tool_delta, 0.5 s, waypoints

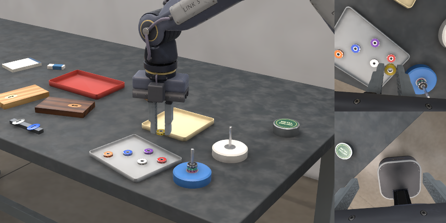R 460 348 1260, 0 100 0, 96 0 28, 110. L -17 508 1090, -1 100 1, 97 1 -24, 20. Camera 591, 0 40 92, 100 1 0

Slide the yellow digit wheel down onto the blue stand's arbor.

R500500500500500500500 L445581469499500500480
